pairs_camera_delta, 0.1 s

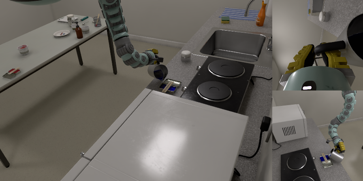R 106 -194 1289, 53 -27 80, 16 96 22, 10. Camera 762, -8 -81 -58

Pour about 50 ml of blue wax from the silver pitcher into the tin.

position x=+1 y=-1 z=-2 rotation rx=+0.7 ry=+0.0 rz=+0.0 grip=-6
